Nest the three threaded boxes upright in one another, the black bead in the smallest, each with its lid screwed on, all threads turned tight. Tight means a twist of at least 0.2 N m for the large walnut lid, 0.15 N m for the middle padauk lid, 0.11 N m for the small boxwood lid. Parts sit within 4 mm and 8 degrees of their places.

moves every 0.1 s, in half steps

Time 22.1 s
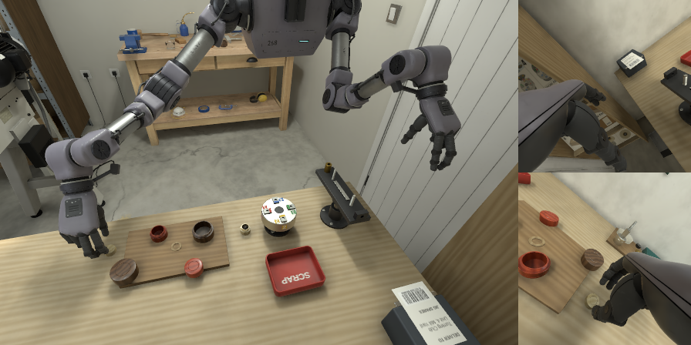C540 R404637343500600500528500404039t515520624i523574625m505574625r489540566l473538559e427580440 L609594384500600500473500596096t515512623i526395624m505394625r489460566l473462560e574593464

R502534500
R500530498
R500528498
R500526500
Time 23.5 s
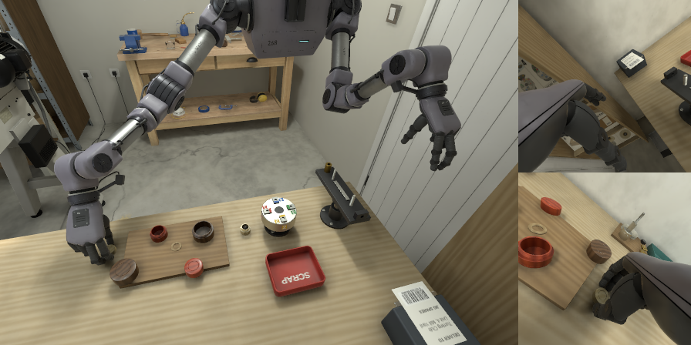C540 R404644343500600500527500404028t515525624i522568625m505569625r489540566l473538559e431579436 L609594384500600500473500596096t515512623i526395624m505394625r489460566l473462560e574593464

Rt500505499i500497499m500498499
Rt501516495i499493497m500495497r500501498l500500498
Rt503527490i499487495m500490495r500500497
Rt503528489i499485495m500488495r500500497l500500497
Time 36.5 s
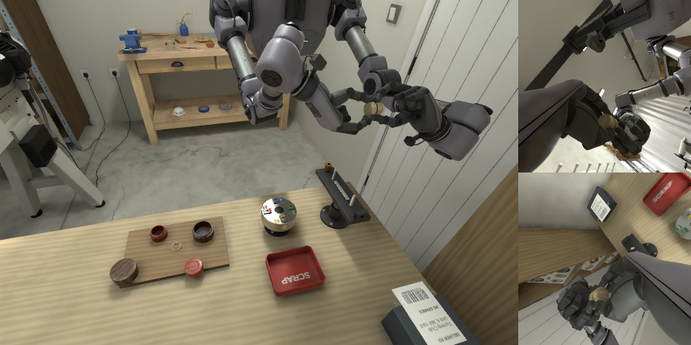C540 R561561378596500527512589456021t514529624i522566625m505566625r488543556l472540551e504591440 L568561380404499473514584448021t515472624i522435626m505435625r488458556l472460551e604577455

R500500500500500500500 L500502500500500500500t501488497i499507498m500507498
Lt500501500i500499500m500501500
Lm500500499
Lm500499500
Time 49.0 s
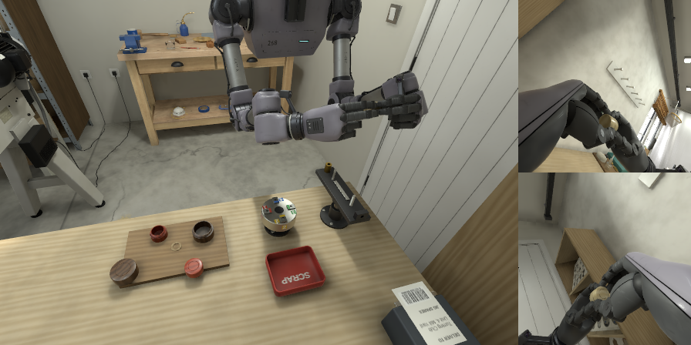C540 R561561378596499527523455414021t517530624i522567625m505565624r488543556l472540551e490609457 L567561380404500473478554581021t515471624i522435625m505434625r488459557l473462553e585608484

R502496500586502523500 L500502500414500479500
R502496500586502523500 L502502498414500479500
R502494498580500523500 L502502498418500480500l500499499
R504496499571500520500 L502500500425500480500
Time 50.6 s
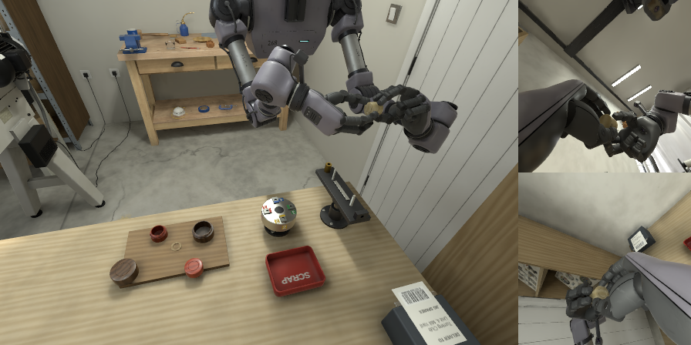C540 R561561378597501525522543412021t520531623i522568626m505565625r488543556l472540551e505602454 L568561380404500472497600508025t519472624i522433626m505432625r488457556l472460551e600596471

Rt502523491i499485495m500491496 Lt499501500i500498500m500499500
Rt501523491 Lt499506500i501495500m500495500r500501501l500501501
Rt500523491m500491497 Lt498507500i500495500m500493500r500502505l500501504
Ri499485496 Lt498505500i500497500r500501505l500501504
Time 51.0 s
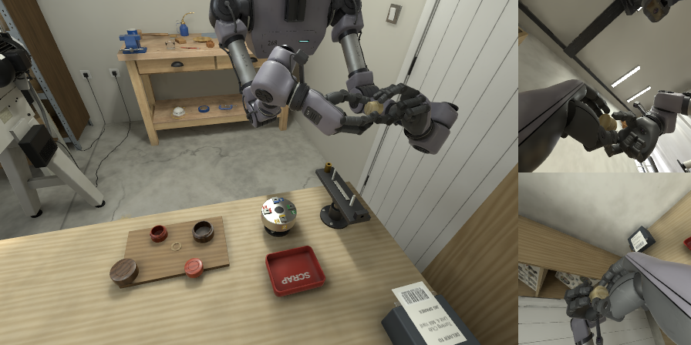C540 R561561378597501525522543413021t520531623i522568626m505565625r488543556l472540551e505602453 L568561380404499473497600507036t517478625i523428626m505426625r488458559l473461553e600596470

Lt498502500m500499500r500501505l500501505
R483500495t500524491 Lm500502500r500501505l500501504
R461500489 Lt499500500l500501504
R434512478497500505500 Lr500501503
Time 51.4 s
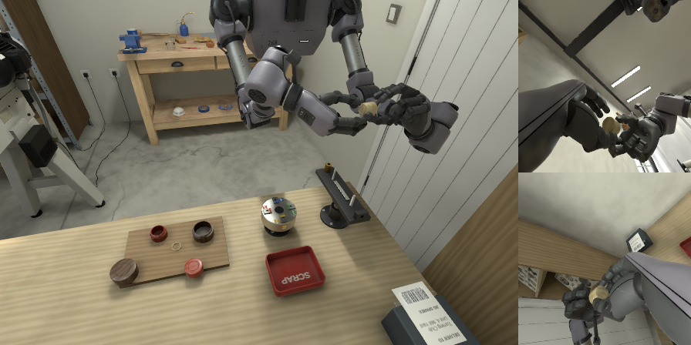C540 R556561376597501525522543412021t519531623i522568626m505566625r488543556l472540551e500603452 L568561380404499473497600507037t516479625i523427626m505427625r489459565l473462559e600596470

R419528471496504511500
R413550462492508522500t501525490i499483495m500489495 L502500502504500501500
R420568459489512529500 L504500501509500502500
R427578460488512533500t501527489m500488495 L504500501517500505500
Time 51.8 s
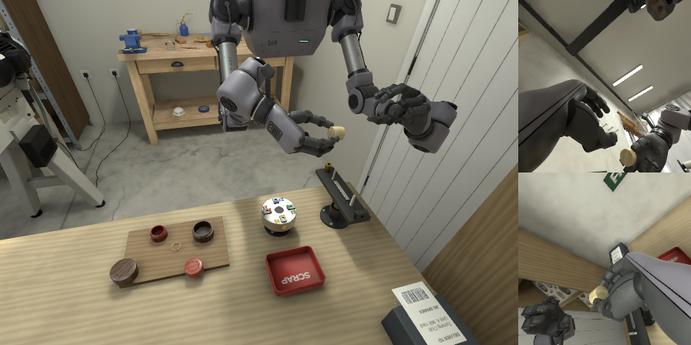C540 R538573368597519518509540409021t519531623i522568626m505565625r488543556l472540551e482605448 L569561380404500473496599512037t515479625i523427626m505427625r489460566l473462559e601597471

R421584461489512537500 L502500502528500507500
R418576466489510537500 L500500502539500511500
R412574469487510537500 L500500500549500512500
R411570473489508539500 L498500500558500515500
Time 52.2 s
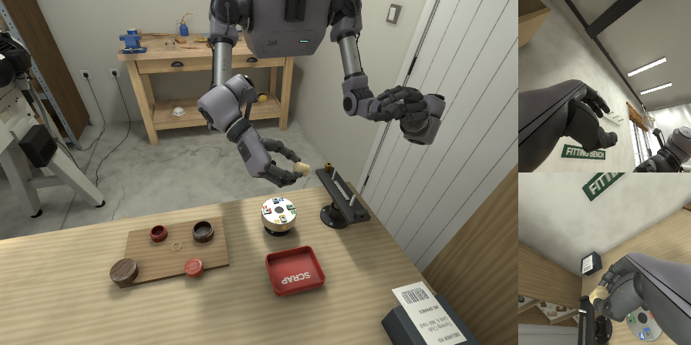C540 R522589361590542510495533406021t519531623i522568626m505565625r488543556l472540551e470606449 L569561380404500473490592537037t515479625i523427626m505427625r489460566l473462559e598602477

R405568474490508541500 L498500500567500517500
R402564477492506540500 L498498500573498520500
R398560482492506540500 L500496500580498523500
R395554484492504542500t500527489 L500496500584498524500
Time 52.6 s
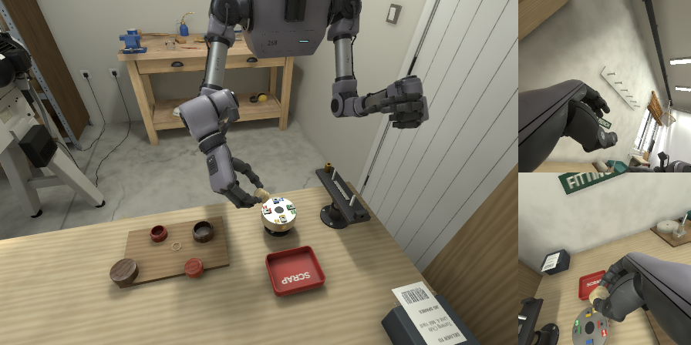C540 R498605355572570501481521404021t518531623i522568626m505565625r488543556l472540551e459605450 L569561380404500473477552583037t515479625i523428626m505427625r489460566l473462559e589608484

R398550488494502542500 L500498500587498525500
R394546491496502542500 L500498498591500525500
R389540494496502542500 L500500498593500524500
R387534496497500544500 L499498496590500523500
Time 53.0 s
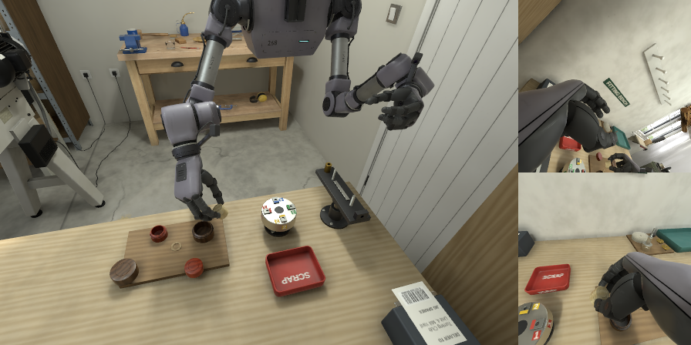C540 R473615353547588498475511404021t516531623i522568626m505566625r488543556l472540551e448604452 L569560380404499473473486595037t515479625i523427626m505427625r489460566l473462559e579606480

R388530500498498543500 L500498498586500521500
R388524502500498543500 L500498498580500521500
R387518504500498543500 L500500498575500520500
R387514506502498542500 L500500498569502519500
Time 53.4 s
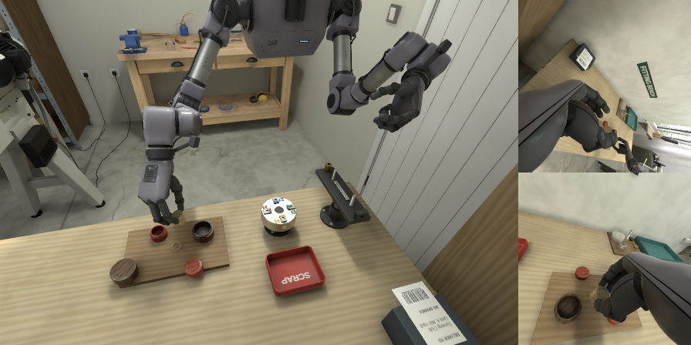C540 R448620353517599498475503403021t516531623i522568626m505566625r488543556l472540551e438600454 L569560380404499472480432570037t515479625i523427626m505427625r489460566l473462559e580599470

R396516509502498540500 L502500498560502516500
R430524506502498528500 L502500498549500512500
R468534502 L500500500540500508500
R492530502 L500500500530502506500
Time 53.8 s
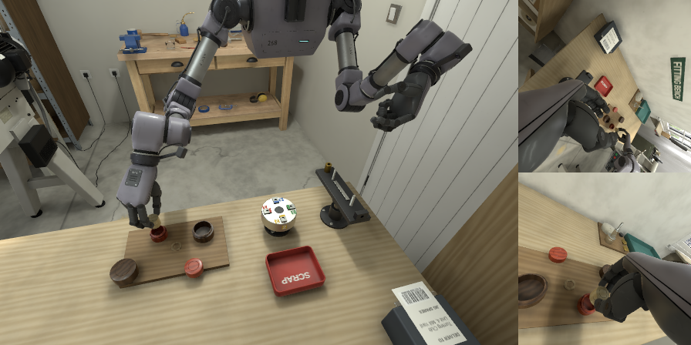C540 R435625354501600500476500403021t516531623i522568626m505566625r488543556l472540551e433599456 L569560380404500472487412545037t515479625i523427626m505427625r489460566l473462559e585592463

L500498500517502505500
R500502500 L500500500509500502500
R500498498500500502500
hold
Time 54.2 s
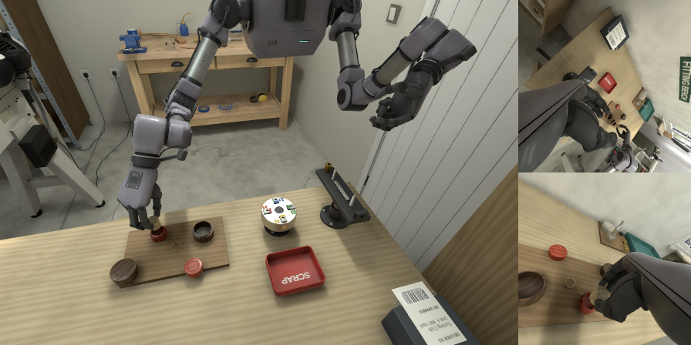C540 R434626354500600500476500403021t516531623i522568626m505566625r488543556l472540551e434600457 L569560380404500472489408538037t515479625i523427626m505427625r489460566l473462559e586590461

hold
hold
R500512502495502497500
R499524504493502495500
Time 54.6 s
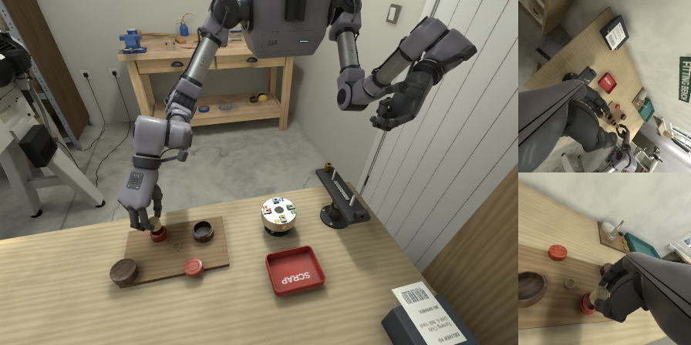C540 R434628354501600498475498403021t516531623i522568626m505566625r488543556l472540551e434600458 L569560380404500472489408538037t515479625i523428626m505427625r489460566l473462559e586590461

R499526506493500497500t504527489 L500500500
R500520502
R500514500
R500512500
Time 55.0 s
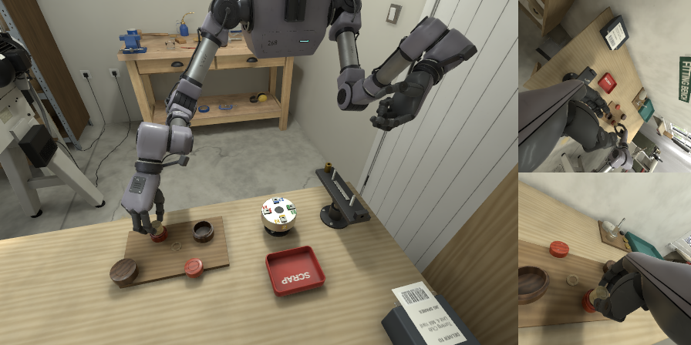C540 R434632355502600496475496403021t518531623i522568626m505566625r488543556l472540551e433601460 L569560380404500472489408538037t515479625i523427626m505427625r489460566l473462559e586590461

hold
R500502500
hold
hold
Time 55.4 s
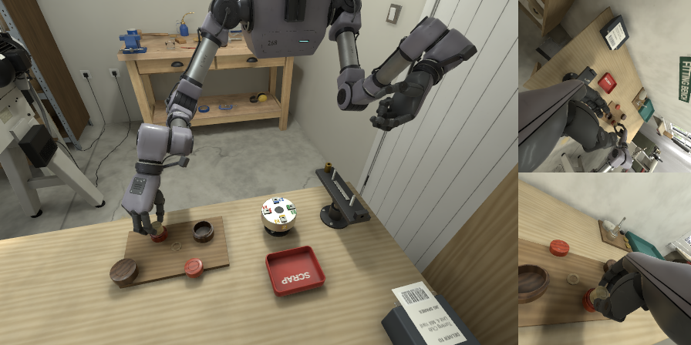C540 R434633355502600496475496403021t518531623i522568626m505566625r488543556l472540551e433601461 L569560380404500472489408538037t515479625i523428626m505427625r489460566l473462559e586590461

hold
R500510498
R500520500
R500516500
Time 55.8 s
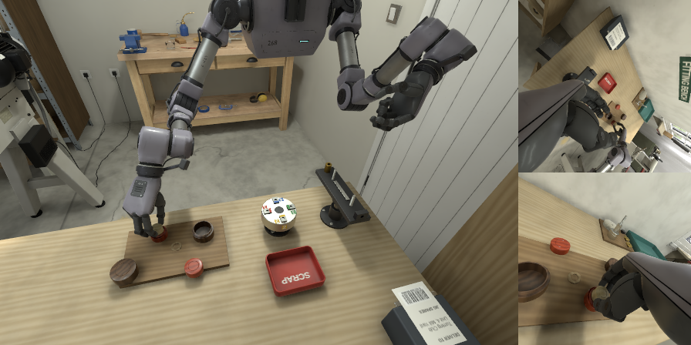C540 R434635355502600496475496403021t518531623i522568626m505566625r488543556l472540551e434602461 L569560380404500472489408538037t515479625i523428626m505427625r489460566l473462559e586590461

R500506500
hold
hold
Rt501521493i499487497m500491497
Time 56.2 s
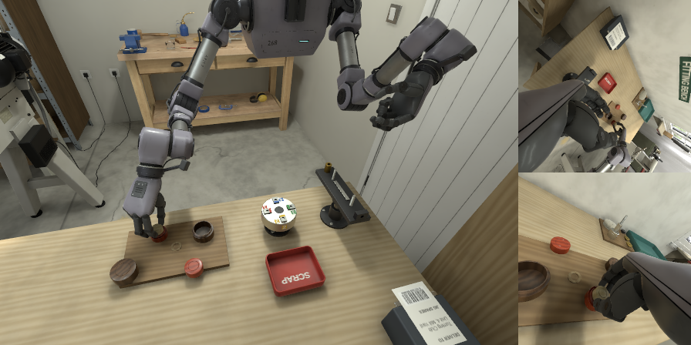C540 R434636354502600496475496403021t518531623i522568626m505566625r488543556l472540551e434602461 L569560380404500472489408538037t515479625i523427626m505427625r489460566l473462559e586590461

Rt500507498i500496499m500497499
Rt500499500i500501500m500501500
hold
Ri500501500m500501500
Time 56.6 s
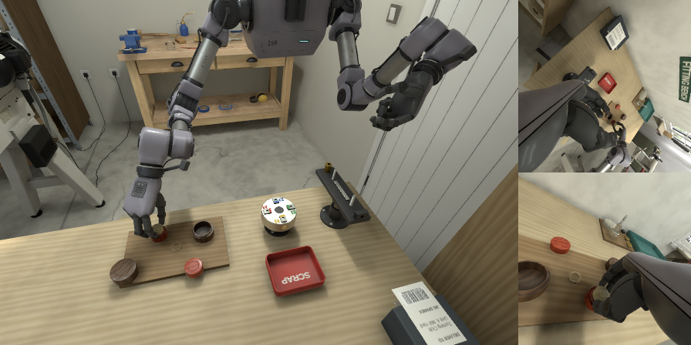C540 R434636354502600496475496403025t518528624i522569626m505567625r488543556l472540551e434602461 L569560380404500472489408538037t515479625i523428626m505427625r489460566l473462559e586590461

Rt500500499i500501500m500501500
Rt500498500i500503500m500504501
Rt499492500i501506499m500508500r500499503l500499502
Rt498488501i501508500m500513501r500499505l500499504
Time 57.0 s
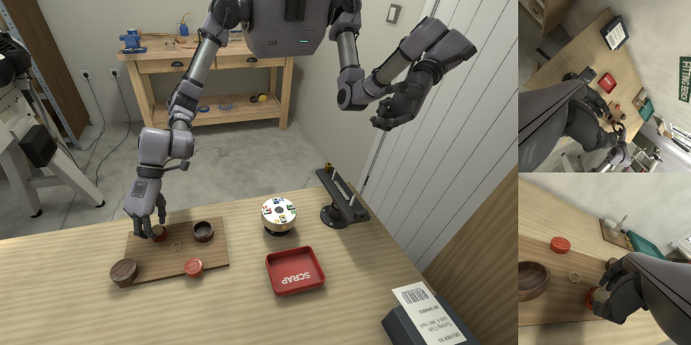C540 R434636354502600496475496403031t517526623i523573626m505570625r488543557l472540551e434602461 L569560380404500472489408538037t515479625i523427626m505427625r489460566l473462559e586590461

Rt498487501i501509500m500514500r500499505l500499504
Rt498491501m500508500r500499505l500499505
Rt499495500m500502500r500499505l500499504
Rr500499504l500499504
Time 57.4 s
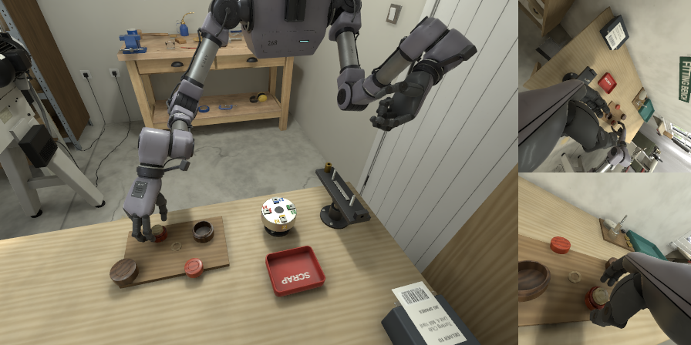C540 R434636354502600496475496403054t515513624i524581626m505583625r489541563l473538557e434602461 L569560380404500472489408538037t515479625i523427626m505427625r489460566l473462559e586590461

hold
R500496500r500499501
R500476500
R507458495
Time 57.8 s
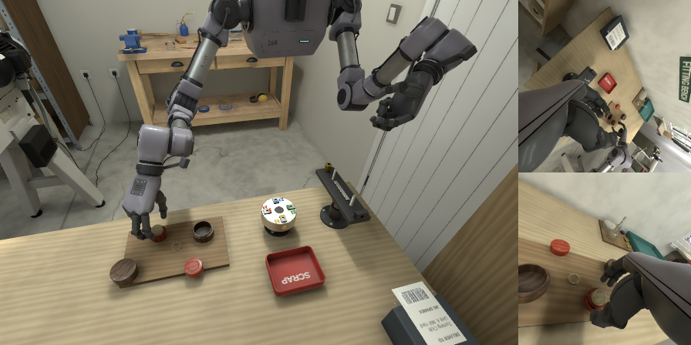C540 R434632354502600496475496403054t515512624i524581626m505582625r489540566l473538560e434602461 L569560380404500472489408538037t515479625i523427626m505427625r489460566l473462559e586590461

R531464469502500500500
R560482445504500501500
R580494429
R581498427502500502500
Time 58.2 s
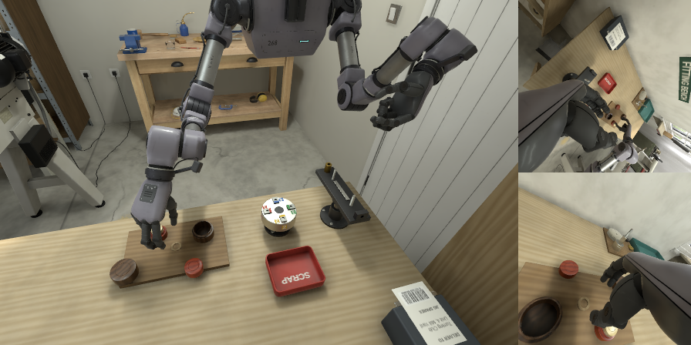C540 R447629343502600498475498403054t515512624i524581626m505582625r489540566l473538560e448601449 L569560380404500472489408538037t515479625i523428626m505427625r489460566l473462559e586590461

R583500424503500504500
R580500429503500504500
R561506447
R536514468500500502500
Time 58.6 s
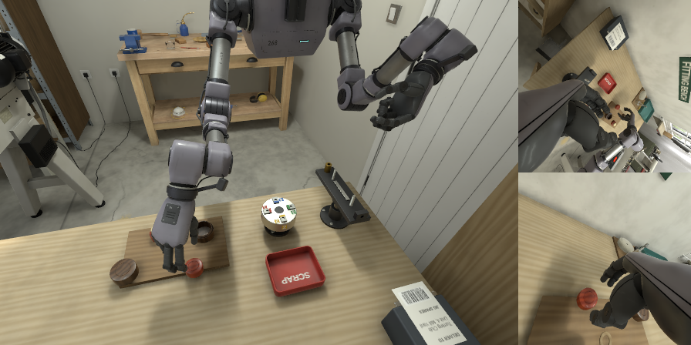C540 R461629330501600500475500403054t515512624i524581626m505582625r489540566l473538560e467594435 L569560379404500472489408538037t515479625i523428626m505427625r489460566l473462559e586590461

R516512487
R505504497
hold
hold
hold
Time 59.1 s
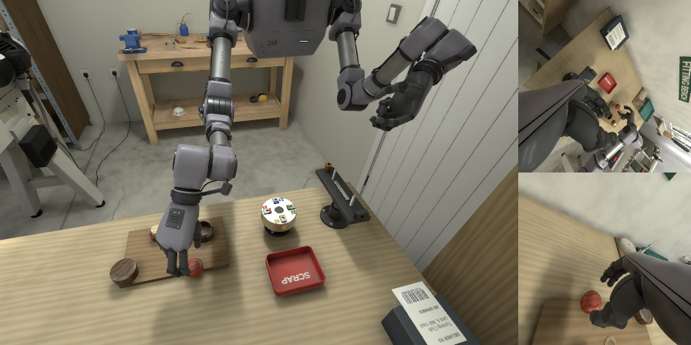C540 R463631329500600500475500403054t515512624i524581626m505582625r489540566l473538560e470593434 L569560380404500472489408538037t515479625i523427626m505427625r489460566l473462559e586590461

R500500500
hold
hold
R498500498
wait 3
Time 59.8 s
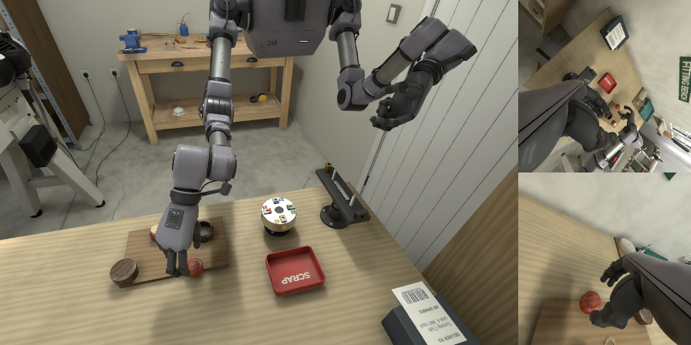C540 R462631329500600500475500403054t515512624i524581626m505582625r489540566l473538560e470593433 L569560380404500472489408538037t515479625i523428626m505427625r489460566l473462559e586590461

R500516502
R502530502
R502536502
R500530500
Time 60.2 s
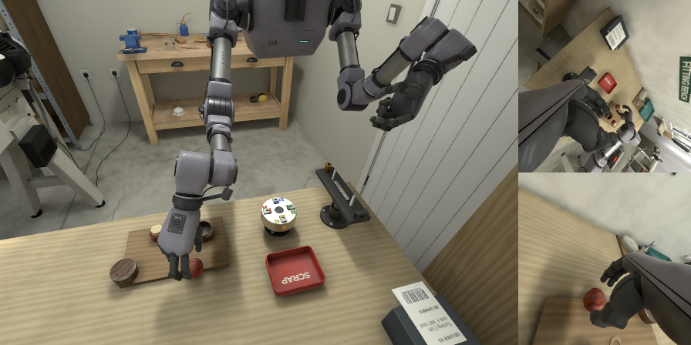C540 R463636329500600500475500403054t515512624i524581626m505582625r489540566l473538560e470594434 L569560380404500472489408538037t515479625i523427626m505427625r489460566l473462559e586590461

R500528500
R500524500
R500516500
hold
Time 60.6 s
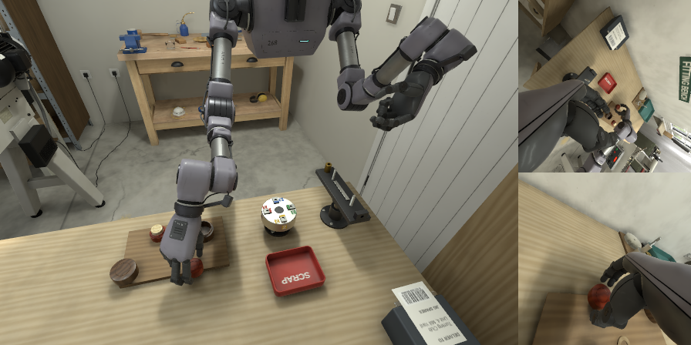C540 R463640329500600500475500403054t515512624i524581626m505582625r489540566l473538560e471594434 L569560380404500472489408538037t515479625i523428626m505427625r489460566l473462559e586590461

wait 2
R502500500t500504500i500497500m500497500
R502496498t500507500i499493500m500493500
R502478498t500510500i499490500m500490500
R498458500500498500500t500511500i499489500m500489500
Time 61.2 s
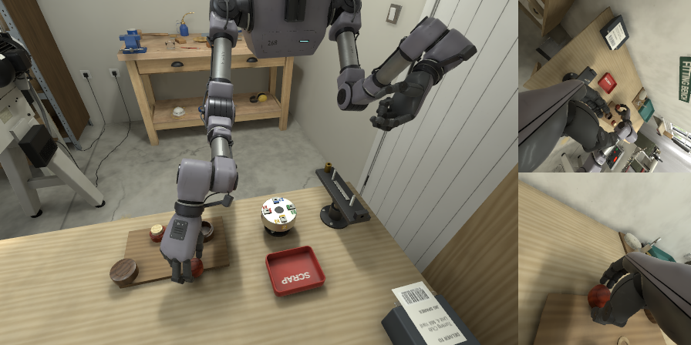C540 R463639329500600500475500403042t515518624i523575626m505575625r489540566l473538560e471594434 L569560380404500472489408538037t515479625i523427626m505427625r489460566l473462559e586590461

R489446508500496500500t500509500i499494500m500495500
R477444519502492500500t500502500i499494500m500495500
R457462537502484500500t500502500m500496500
R437484553500476500500t500502499i500496499m500498499
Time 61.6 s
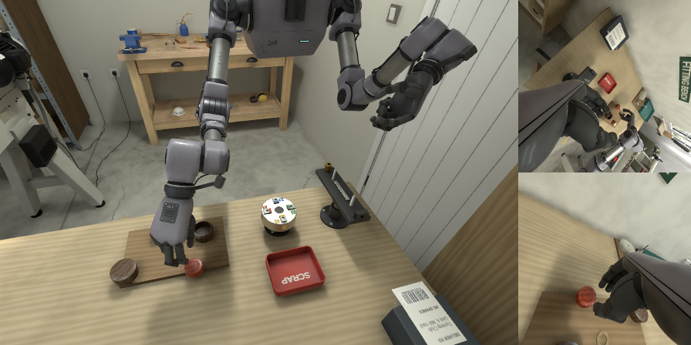C540 R458628333500600500481500402027t515525624i522566626m505567625r489540566l473538560e464596437 L569560379404500472489408538037t515479625i523427626m505427625r489460566l473462559e586590461

R428498566500472500500t501512497i499493498m500495498r500501498l500500498
R429500563500472500500t500501500i500501500m500499500r500501500l500499500
R429500563502472500500t500501500i500499500m500499500
R432498559502474498500t500506499i500497499m500496499r500500498l500500498
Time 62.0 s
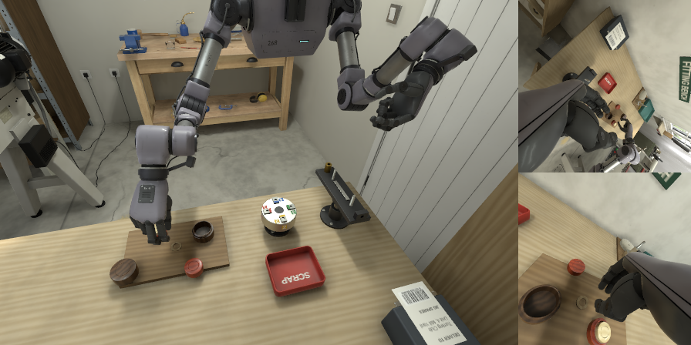C540 R445628345499600499499499400018t516531623i522564625m505565624r489541565l473537559e441599450 L569560380404500472489408538037t515479625i523428626m505427625r489460566l473462559e586590461

R448498547502478498500t500498501i500502500m500501501r500499501l500501500
R462500534500484500500m500502501
R481500516l500500502
R493500505
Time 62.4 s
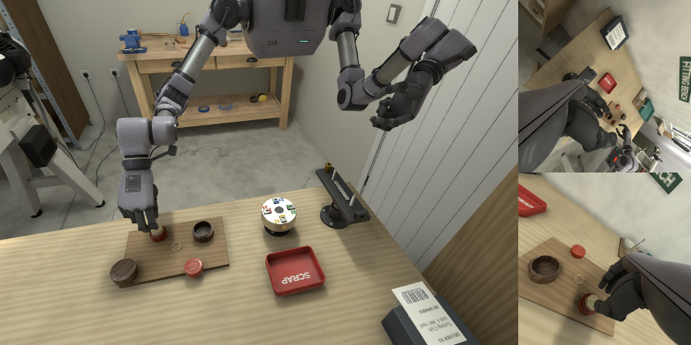C540 R435627354499600499514500401022t515529624i522566625m505565625r489540566l473538559e426595457 L569560380404500472489408538037t515479625i523427626m505427625r489460566l473462559e586590461

R500500500502500498500
hold
R498500500500500500500
hold
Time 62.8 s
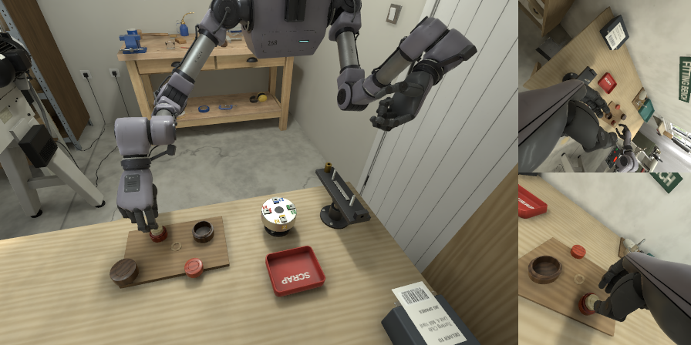C540 R435627354500600500514500401022t515528624i522566625m505566625r489540566l473538560e426595457 L569560380404500472489408538037t515479625i523428626m505427625r489460566l473462559e586590461

hold
R516502487t500496500i500503500m500504500
R533502471t500493500i501507500m500507500
R552502453500502500500t500490500i501510500m500510500
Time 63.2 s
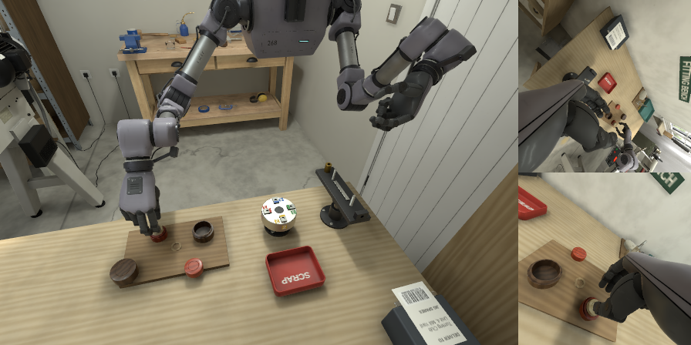C540 R438628351500600500514500401029t515525624i522569625m505569625r489540566l473538560e431596454 L569560380404500472489408538037t515479625i523428626m505427625r489460566l473462559e586590461

R564502442t500489500i501511500m500510500
R573502438500502500500t500490500i501509500m500509500
R573502438500504500500m500506500
R569502439i500503500
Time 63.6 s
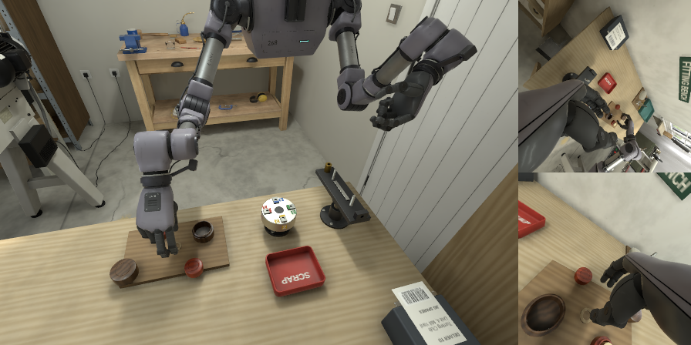C540 R452628338501600500511500401053t515513624i524581625m505581625r489540566l473538560e451597441 L569560380404500472489408538037t515479625i523427626m505427625r489460566l473462559e586590461

R566502442498502502500
R547510460
R528516478
R511512492
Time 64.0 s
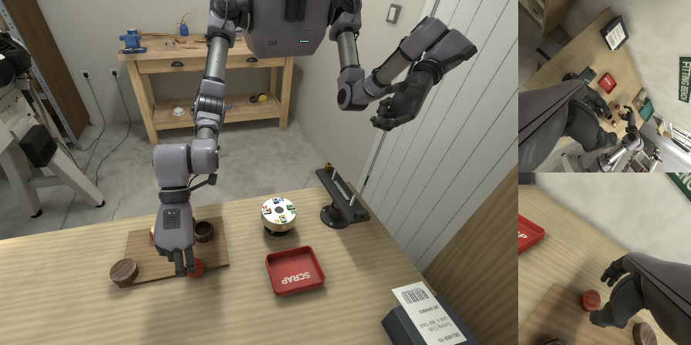C540 R463630330500600500511500401055t515512624i524582625m505582625r489540566l473538560e463592433 L569560380404500472489408538037t515479625i523427626m505427625r489460566l473462559e586590461

hold
hold
hold
R498516500
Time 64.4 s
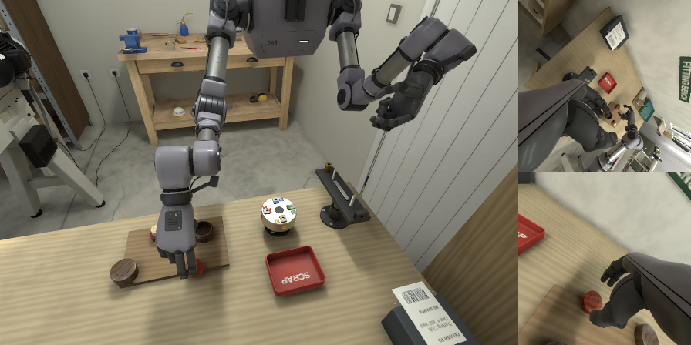C540 R463631329500600500511500401055t515512624i524582625m505582625r489540566l473538560e464592433 L569560380404500472489408538037t515479625i523428626m505427625r489460566l473462559e586590461

R500530498
R500536500
R500530500
R500528500
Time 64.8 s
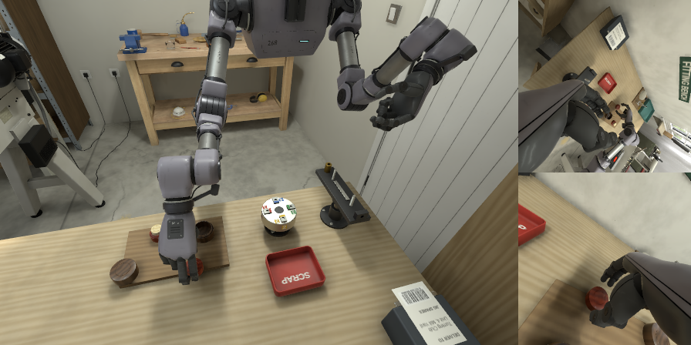C540 R463638329500600500511500401055t515512624i524582625m505582625r489540566l473538560e465593434 L569560380404500472489408538037t515479625i523428626m505427625r489460566l473462559e586590461

R500526500
R500516500
hold
hold
hold
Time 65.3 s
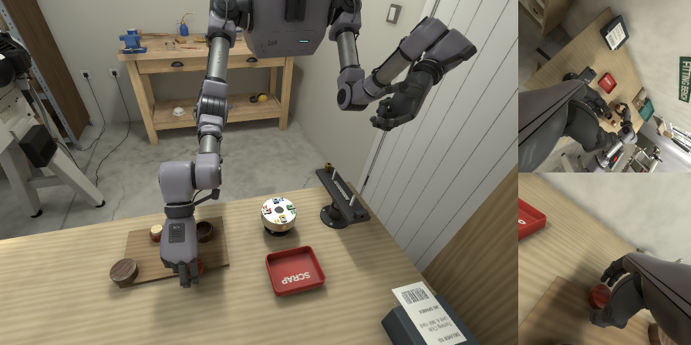C540 R463641329500600500511500401055t515512624i524582625m505582625r489540566l473538560e465593434 L569560380404500472489408538037t515479625i523428626m505427625r489460566l473462559e586590461

hold
Rt500504500i500496500m500497500
Rt500508500i499493500m500493500
Rt500511500i499490500m500490500
Rt500511500i499490500m500489500
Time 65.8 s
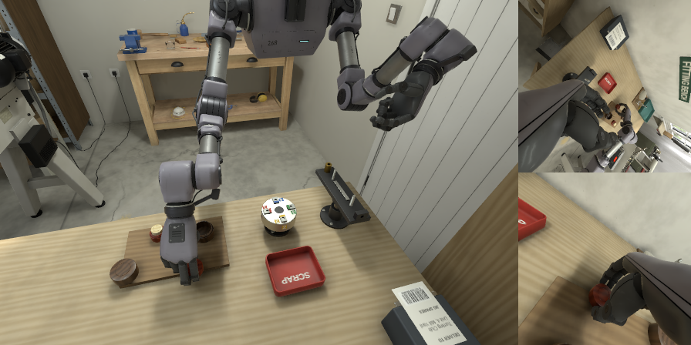C540 R463641329500600500511500401039t515520625i523574625m505574625r489540566l473538560e465593434 L569560380404500472489408538037t515479625i523427626m505427625r489460566l473462559e586590461

Rt500500499i500499500m500499500
Rt501510498i500496499m500497498r500500498l500500499
Rt502523494i499491498m500492496r500500497l500500497
Rt503531491i499486497m500487495r500500497
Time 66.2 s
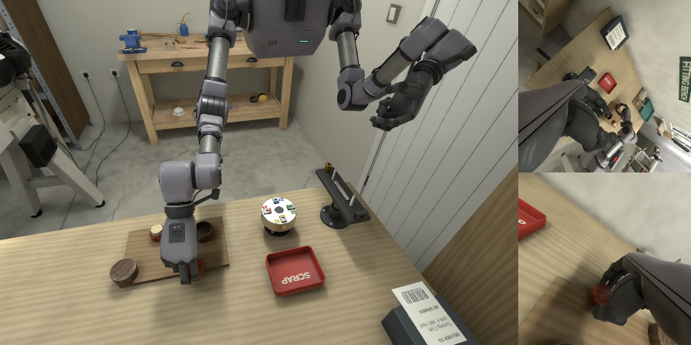C540 R463641329500600500511500401037t515522624i523573625m505573625r489540564l473538558e465593434 L569560380404500472489408538037t515479625i523427626m505427625r489460566l473462559e586590461

Rt502528492r500500497l500500497
Rt502530491i499483496m500485496r500500497l500500498
Rr500500497l500500498
Rr500500497l500500498
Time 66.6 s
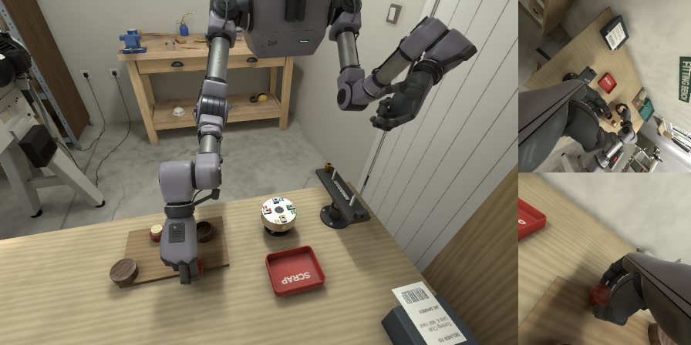C540 R463641329500600500511500401036t514522624i523573625m505573625r489540560l473538555e465593434 L569560380404500472489408538037t515479625i523428626m505427625r489460566l473462559e586590461

Rt504530490m500485495r500501497l500501498
R500488500
R500468500r500501498l500501498
R495450503
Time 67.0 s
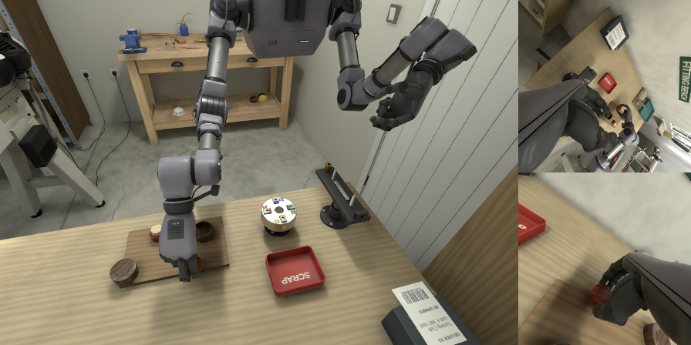C540 R463636329500600500511500401036t515522624i523573625m505573625r488541558l473539553e465593434 L569560380404500472489408538037t515479625i523427626m505427625r489460566l473462559e586590461

R486442511
R467452529r500501499l500501499
R446474548
R433492560502498500500
